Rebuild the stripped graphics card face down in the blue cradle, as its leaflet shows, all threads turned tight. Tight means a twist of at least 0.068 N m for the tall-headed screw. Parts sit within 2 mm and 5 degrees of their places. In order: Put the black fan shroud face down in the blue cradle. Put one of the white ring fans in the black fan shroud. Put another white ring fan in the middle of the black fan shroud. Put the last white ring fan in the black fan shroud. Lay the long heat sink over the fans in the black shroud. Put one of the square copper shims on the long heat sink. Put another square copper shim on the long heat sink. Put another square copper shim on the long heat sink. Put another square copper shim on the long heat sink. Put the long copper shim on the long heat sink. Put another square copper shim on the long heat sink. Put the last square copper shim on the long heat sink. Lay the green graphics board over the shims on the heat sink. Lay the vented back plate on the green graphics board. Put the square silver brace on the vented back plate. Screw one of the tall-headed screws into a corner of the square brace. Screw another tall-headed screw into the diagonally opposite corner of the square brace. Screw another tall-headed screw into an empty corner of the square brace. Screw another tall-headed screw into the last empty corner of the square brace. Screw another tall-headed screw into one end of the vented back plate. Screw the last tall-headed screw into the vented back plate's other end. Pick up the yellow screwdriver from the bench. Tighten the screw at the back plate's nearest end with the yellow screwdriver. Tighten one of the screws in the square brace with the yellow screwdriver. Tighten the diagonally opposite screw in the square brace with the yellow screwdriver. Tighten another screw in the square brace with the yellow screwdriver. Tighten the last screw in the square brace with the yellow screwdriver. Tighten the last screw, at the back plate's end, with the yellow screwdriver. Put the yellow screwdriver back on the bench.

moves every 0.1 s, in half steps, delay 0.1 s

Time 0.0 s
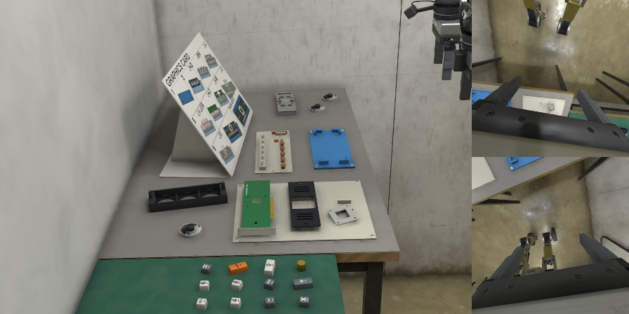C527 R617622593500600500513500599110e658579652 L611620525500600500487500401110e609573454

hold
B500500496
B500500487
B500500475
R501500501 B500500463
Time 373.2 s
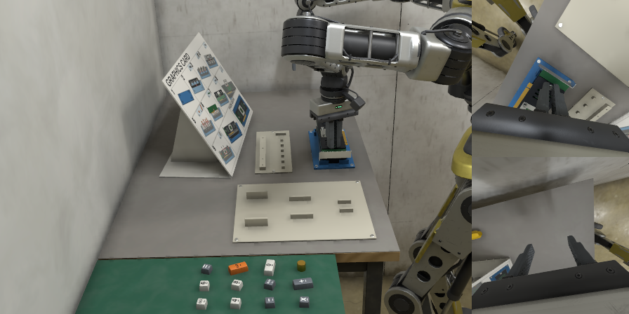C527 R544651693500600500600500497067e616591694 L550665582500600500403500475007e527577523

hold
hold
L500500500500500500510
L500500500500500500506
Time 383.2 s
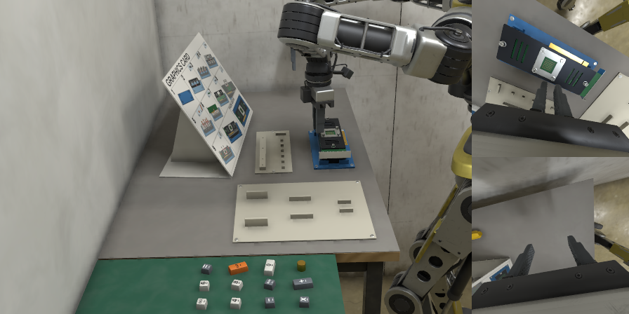C527 R544651693500600500600500497067e616590694 L542661599500600500522500402014e527573537

L495502513500466500500
L494500511500470500500
L496502510500476500500
L497502506500484500500
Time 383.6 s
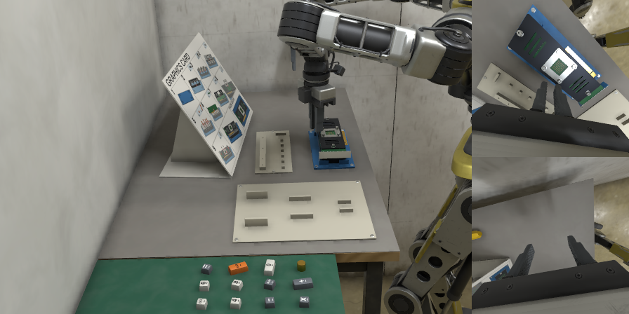C527 R544651693500600500600500497067e616591694 L541662602500600500545500411014e527573539

hold
hold
hold
B500500503
B500500509
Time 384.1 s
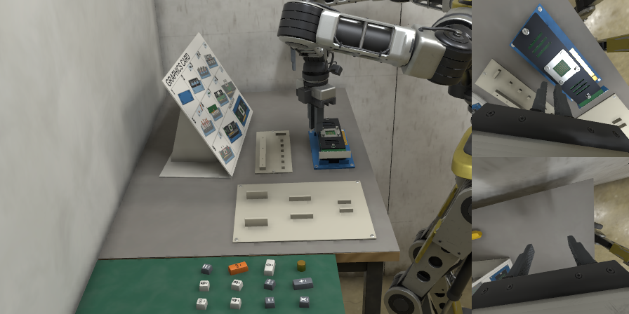C527 R544651693500600500600500497067e616591694 L541662602500600500549500413014e527574540

B500500517
B500500524
R499500499 L500500500500498500500 B500500530
B500500536
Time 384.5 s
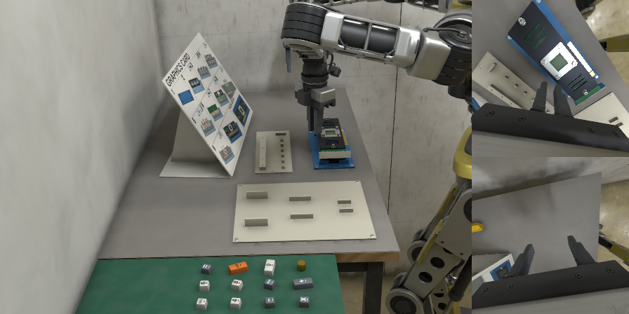C527 R538651689500600500600500501067e610591693 L540662598500600500553500415014e529574535

B500500542
L499500499 B500500547
R499500499 B500500553
B500500558
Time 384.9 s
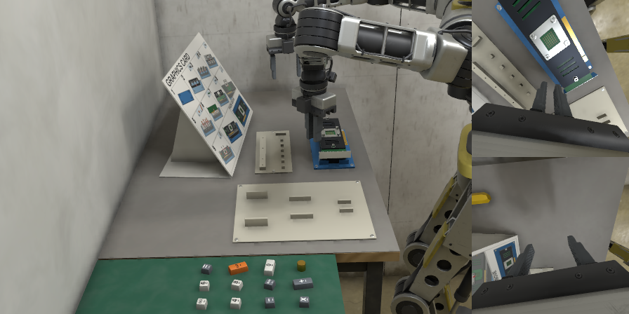C527 R525651675500600500599500514067e596591689 L538662586500600500564500423014e535574522

B500500563
B500500568
B500500572
B500500575
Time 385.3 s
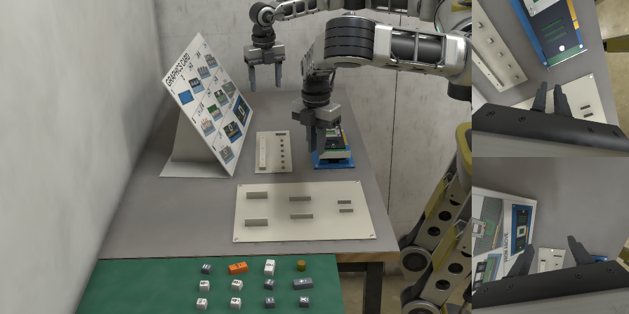C527 R508651652500600500595500532067e575591678 L538662566500600500578500437014e547574503

B500500577
L501500499 B500500579
B500500581
B500500583
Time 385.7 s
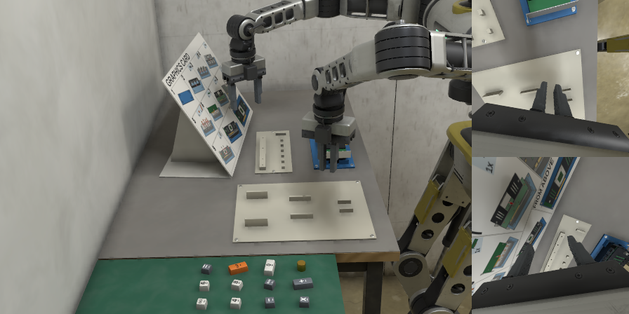C527 R495651624500600500586500551067e553591661 L542662546500600500589500454014e567574484

R500500497 B500500584
B500500584
R500500500 B500500584
B500500583
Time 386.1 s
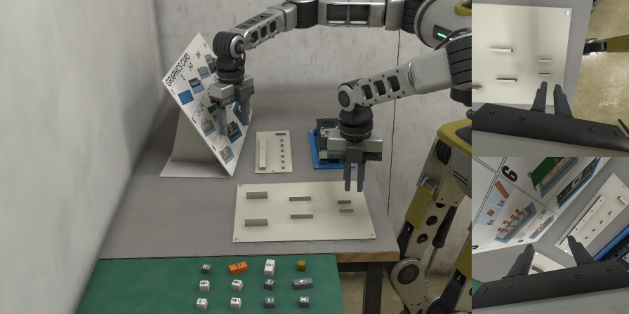C527 R488651581500600500568500573067e534591636 L555662520500600500598500481014e593574469

B500500581
B500500579
B500500576
B500500573
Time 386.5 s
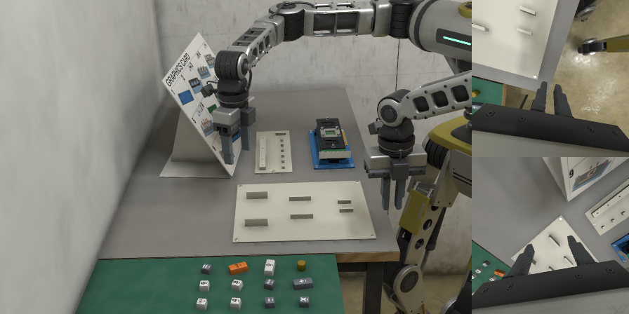C527 R491651544500600500548500588067e523591609 L571662502500600500600500506014e621574461

B500500570
B500500566
B500500561
B500500556
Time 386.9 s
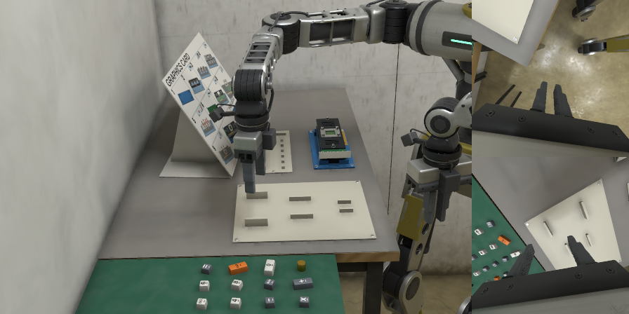C527 R501651514500600500528500596067e518591584 L589662489500600500596500527014e646574460

R500500503 L499500501 B500500551
B500500545
B500500539
B500500533
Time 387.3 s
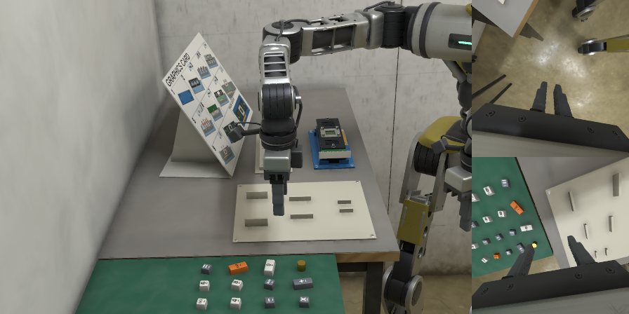C527 R512651495500600500514500599067e518591565 L602662483500600500591500540014e664574463

B500500527
R499500501 B500500521
B500500514
R499500501 L497500500 B500500507
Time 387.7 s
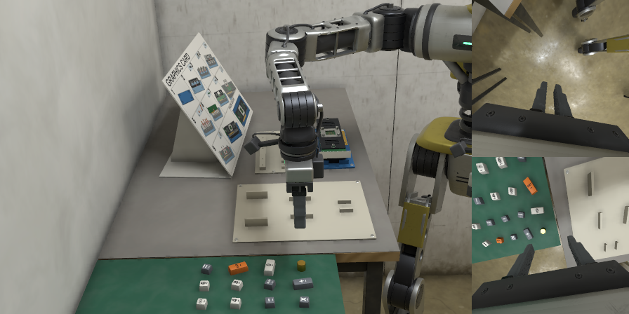C527 R520651484500600500504500600067e520591555 L611662480500600500587500549014e674574466

B497500498
B488500488
B477500476
R500496506 B465501465
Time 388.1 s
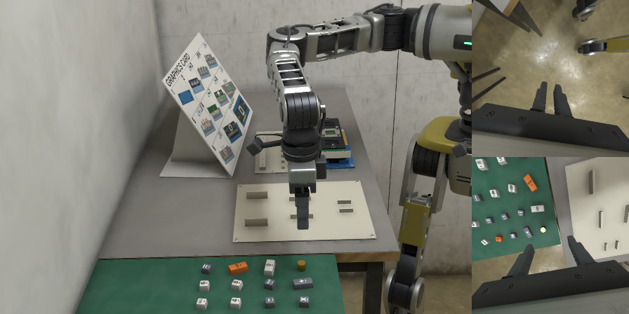C527 R521651485500600500504500600067e521591557 L611662481500600500587500549014e674574467

L500498503499502501500 B455502455
R500498503 B447503447
B442503441
B438504436
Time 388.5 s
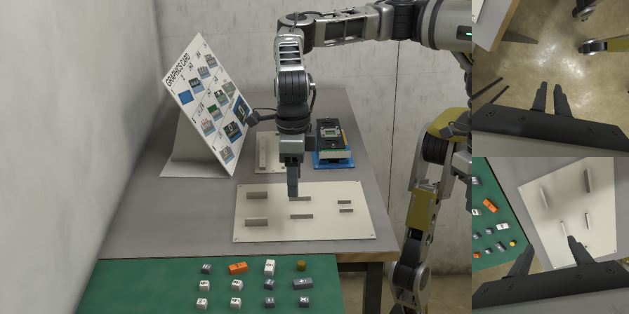C527 R520651517500600500517500599067e529591588 L609662501500600500593500537014e670574479

R499500501 L499500501 B435504434
B435504434
B438504436
B443503440
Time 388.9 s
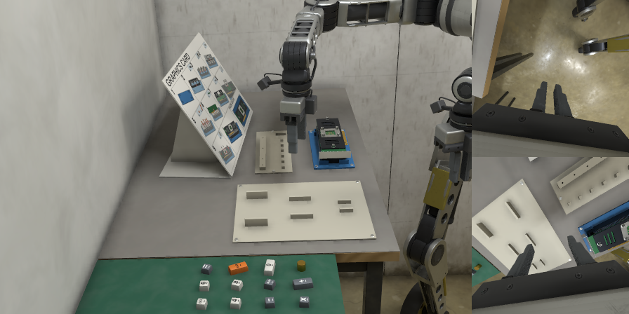C527 R527651564500600500536500593067e550591633 L611662532500600500598500518014e666574498

L500500497 B449503447
B456502456
R500500497 B466501465
L500502497 B477500476
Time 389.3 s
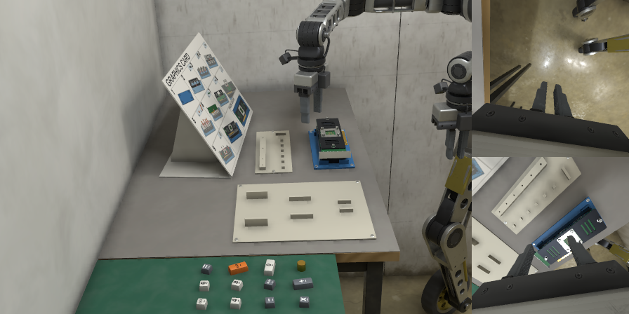C527 R540651602500600500551501586067e574591665 L618662555500600500600500501014e666574513

R499502496 B489500488
R500502494 L500502497 B501500497
R499502496 B512500501
B523500502
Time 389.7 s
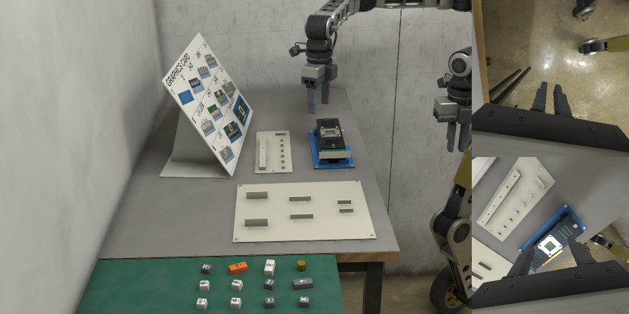C527 R544650611500600500555501584067e581591673 L620662561499600500600501497014e666574517

B534500503
B544500503
B552500503
B558500504
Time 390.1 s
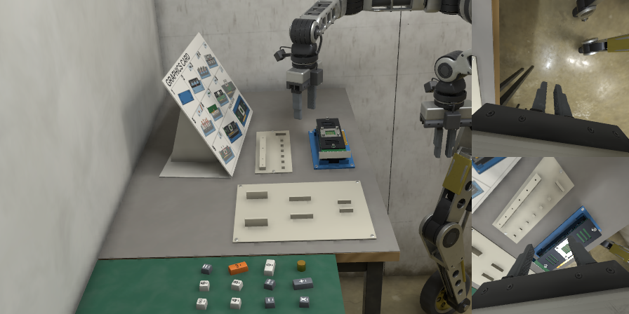C527 R532650603500600500554500584067e568591665 L608662554499600500600501497014e655574510

B562500504
B565501504
B565501505
B564500505
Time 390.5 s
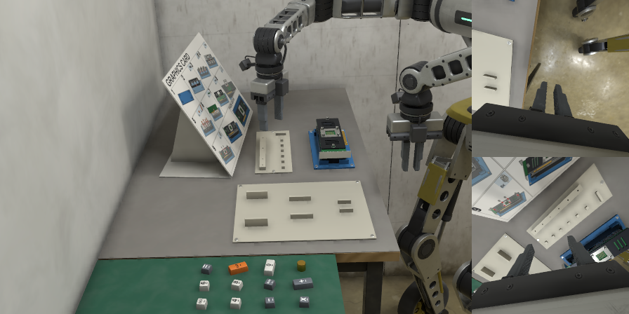C527 R508651588500600500553500585067e544591651 L585662540500600500600500499014e632574496

B560500504
B554500503
B546500503
L503498500500498500500 B537500503
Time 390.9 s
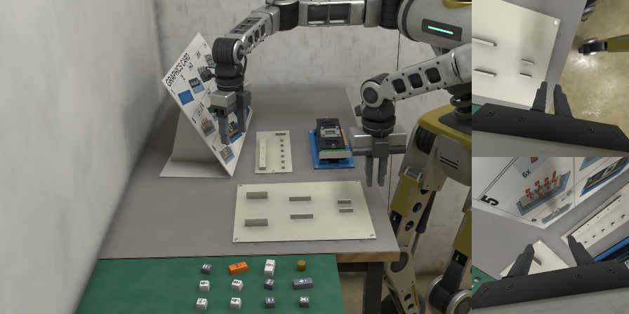C527 R485651573500600500552500585067e520591636 L563662526500600500600500500014e611574483

B527500502
B516500501
hold
hold
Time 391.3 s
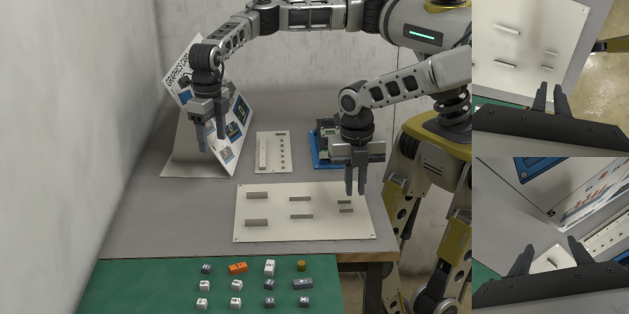C527 R475651566500600500552500586067e509591629 L553662519500600500600500501014e601574476

R510498516500506500471 B500500500
R519500534500514500500
R530502560500526500500
R543500583500536500500
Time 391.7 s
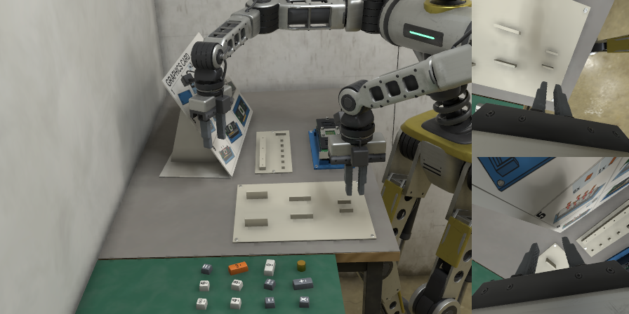C527 R477651569500600500556500583037e509590633 L553662519500600500600500501014e601574476

R550498596500540500500
R550500596501540499500
R550502596500542497500
R551500597499542499500
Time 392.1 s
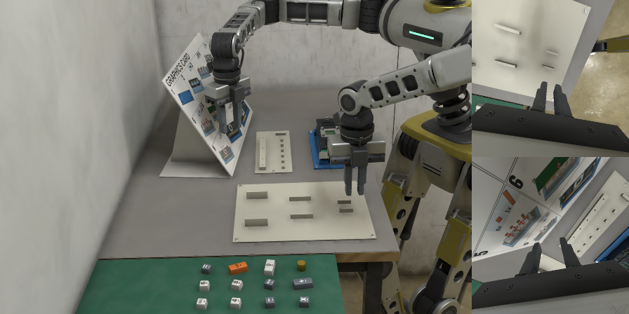C527 R487651588499600500577500564038e513590655 L553662519500600500600500501014e601574476

R551498597500542500500
R551500597501542499500
R551500597501542499500
R551500597501542499500
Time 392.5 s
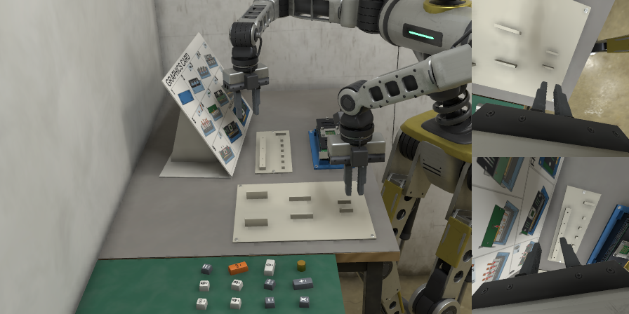C527 R498651609499600500593501537038e524592677 L553662519500600500600500501014e601574476

R551500597500540497500
R551502597500540497500
R551500597501542499500
R550500596501542499500e612520554
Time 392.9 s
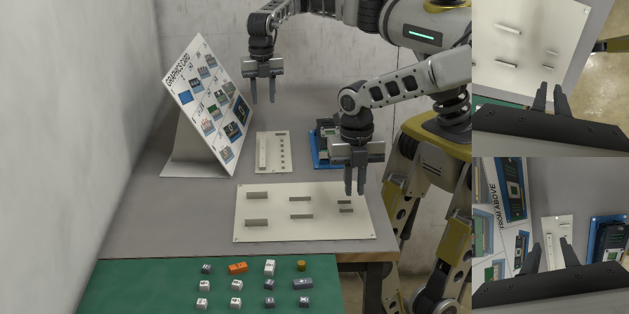C527 R509651631500600499600500506038e543594695 L553662519500600500600500501014e601574476

R550500596501540499500
R550500596500540500500
R551500597501542499500
R549502597501542499500e620514510
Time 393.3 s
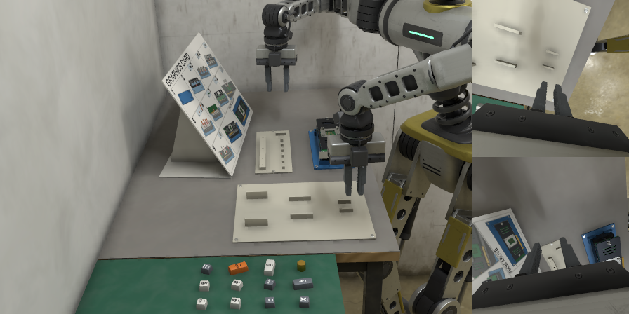C527 R520651652500600499597500475038e569598705 L552662519500600500600500501014e600574476

R540504597500542500500e613514500
R526504594500544500500e588506494
R495510585501546499500e537504495
R461516575501548499500e493502501
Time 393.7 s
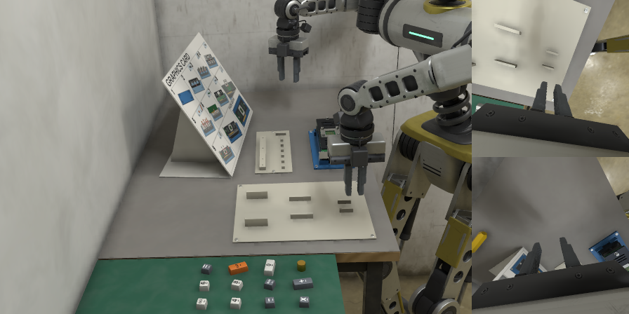C527 R529651673500600499583500445038e593600705 L553662519500600500600500501014e601574476

R431520561501546499500e453502506
R412522550503544500500
R401524541501544501500
R399524539501542501500
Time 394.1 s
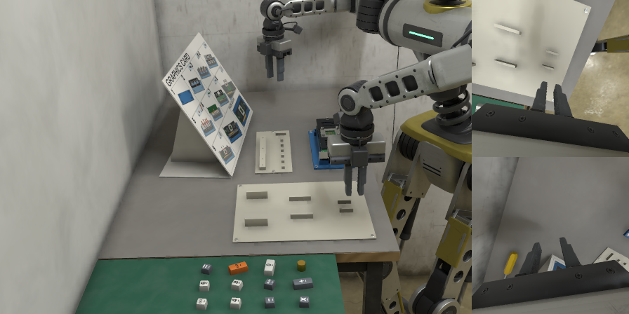C527 R516655687501600500559499419038e585601706 L553662519500600500600500501014e601574476

R399522536501540501500
R397522534501540501500e406496482
R397524534501540501500
R397524534501538501500
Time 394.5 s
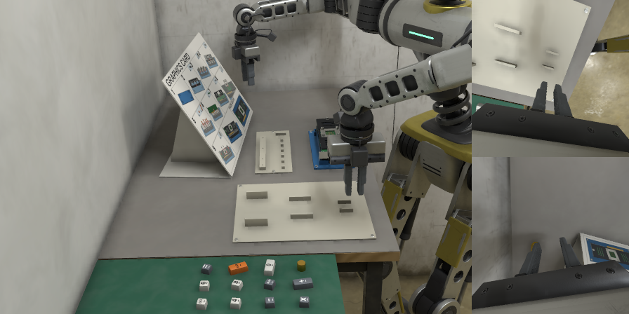C527 R495660696501600500531500405038e565599704 L553662519500600500600500501014e601574476

R407522530501534501500
R420518524501530501500
R443512518501522501500
R463506510500514503500
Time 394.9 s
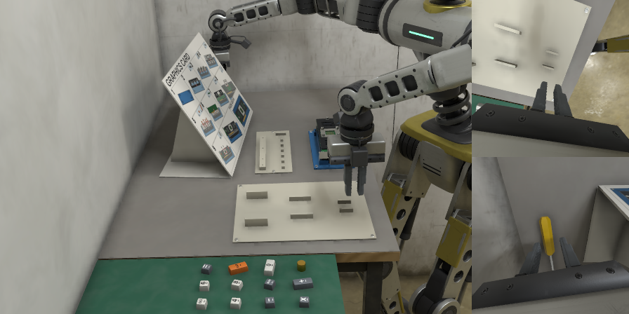C527 R475665703501600500505500400038e545595696 L552662519500600500600500501014e600574476

R482502504
hold
hold
hold
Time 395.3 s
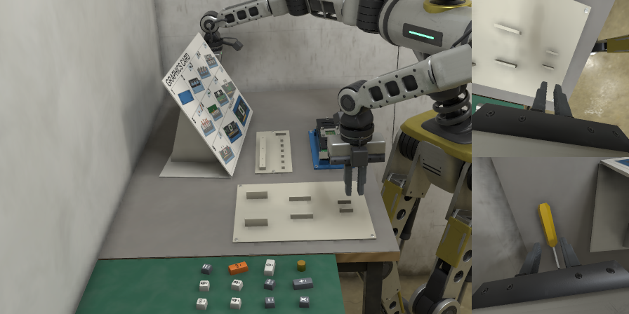C527 R470666704500600500498500400038e539595692 L553662519500600500600500501014e600574476

hold
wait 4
R500512500501500499500
R499526499
R499540499
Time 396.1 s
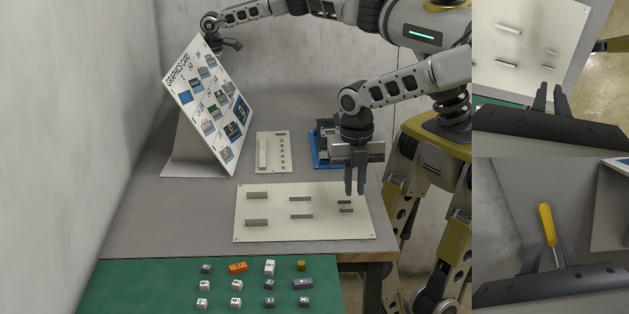C527 R470667704500600500499500400038e539595692 L553662519500600500600500501014e600574476

R499548501
R499540501
R500526500
R499512499
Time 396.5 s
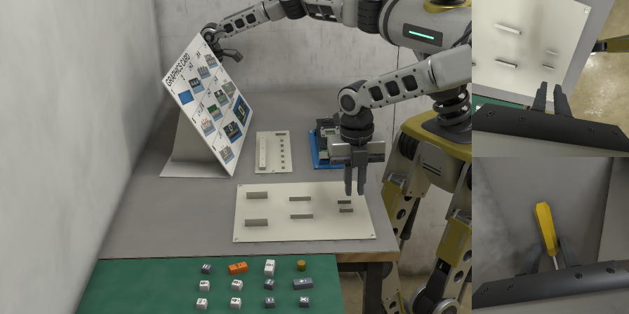C527 R470676704501600501499501400038e536596689 L553662519500600500600500501014e600574476

R500504500
hold
hold
hold
R500500500500500500462
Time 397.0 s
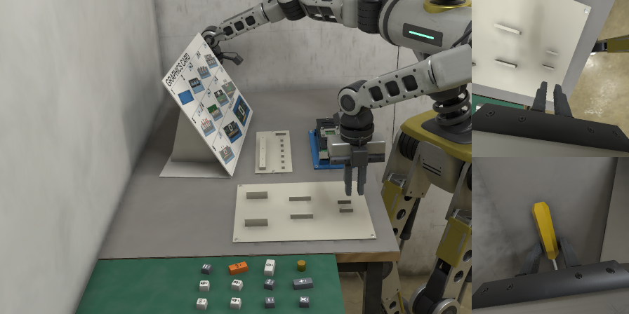C527 R470678704500600500499500400038e535596689 L553662519500600500600500501014e600574476

hold
hold
hold
R500492500
R500476500
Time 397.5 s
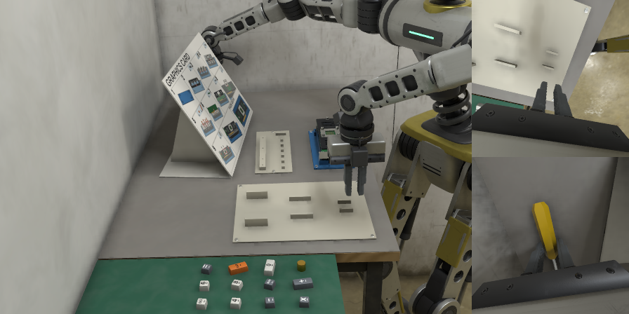C527 R470678704500600500499500400025e535596689 L553662519500600500600500501014e600574476

R517460498
R545452493
R575458492
R594472488e606520553
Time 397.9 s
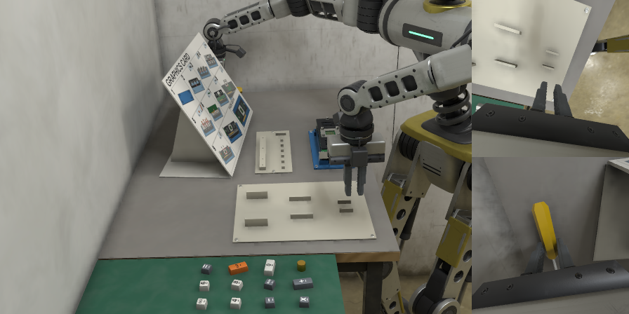C527 R474670703500600501499501400025e543595695 L552662519500600500600500501014e600574476

R602482485e611522544
R604486484e604520531
R605486486
R604486484
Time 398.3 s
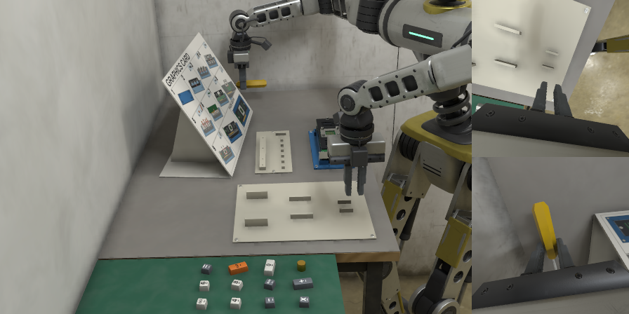C527 R496665700500600501499501400025e567599704 L553662519500600500600500501014e601574476

R602488480
R597488466e588502499
R582490444e571504496
R557492421e538500497
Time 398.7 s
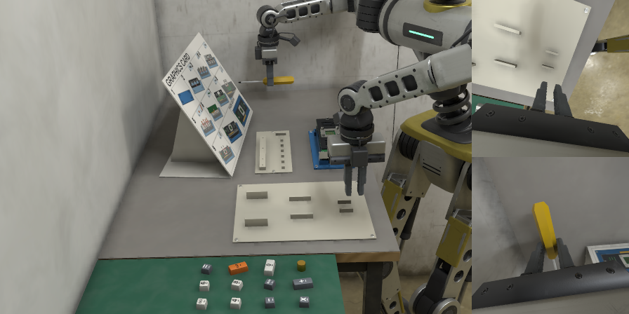C527 R517662695500600501499501400025e588600706 L553662519500600500600500501014e600573476

R533496405e503498500
R514498396e470498504
R503500393e446500504
R495500394e432502504
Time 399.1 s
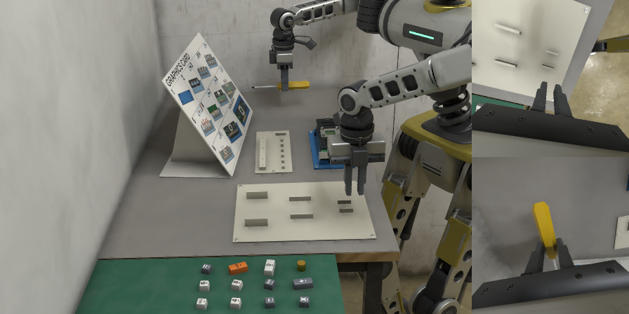C527 R526661676500600501499501400025e591600706 L553662519500600500600500501014e601574476

R494502395
R494500395
R494500395
R493500394
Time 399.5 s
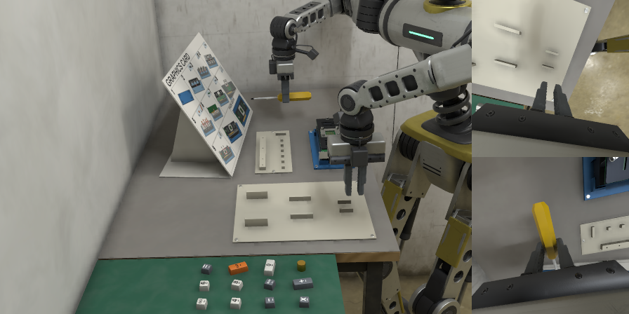C527 R524661653500600501499501400025e573599705 L553662519500600500600500501014e600574476

R493500394
R493500397
R493500397
R494500395
